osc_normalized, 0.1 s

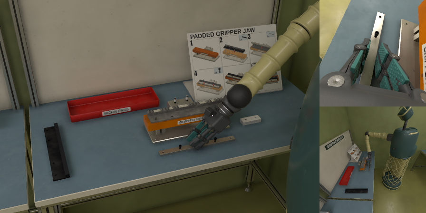R 587 -221 31, 44 55 -71, 78 -62 0, 21. Camera 49 793 936, 47 -69 -55, -83 -56 -1

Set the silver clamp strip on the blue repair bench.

[0.000, 0.000, 0.000, 0.002, -0.004, 0.000, 0.44]
